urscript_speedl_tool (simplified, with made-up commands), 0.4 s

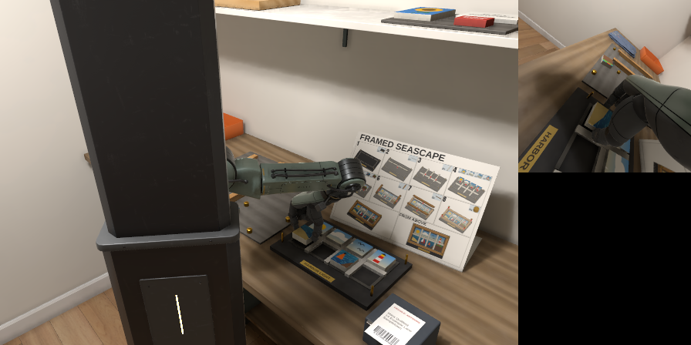R 116 726 981, 0 100 1, -68 -1 73, 32, tips 20 21 149, 19 91 150, 8 54 76, -13 52 67. Base. Camera 782, -1 47 88, 100 3 0

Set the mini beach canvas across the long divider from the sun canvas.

speedl(in_tool([0.001, 0.001, 0.002, 0.00, 0.00, 0.00]), a=5)
rq_move(218)
set_thumb([0.000, 0.000, 0.000])
set_index([0.000, 0.000, 0.000])
set_middle([0.000, 0.000, 0.000])
set_ring([0.000, 0.000, 0.000])
set_base([0.000, 0.000, 0.000])
